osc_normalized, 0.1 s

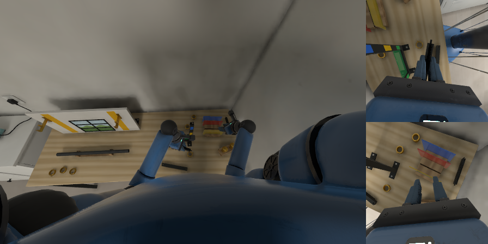R 436 -337 192, 45 21 -87, 42 -91 0, 32. L 328 -50 240, -15 -26 -95, -87 49 0, 13. Base. Camera 94 -12 989, 47 -8 -88, -16 -99 0

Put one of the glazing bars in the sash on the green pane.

[0.000, 0.000, 0.000, 0.000, 0.000, 0.000, 0.32, 0.000, 0.000, 0.000, 0.000, 0.000, 0.000, 1.00, 0.001, -0.074, 0.061]
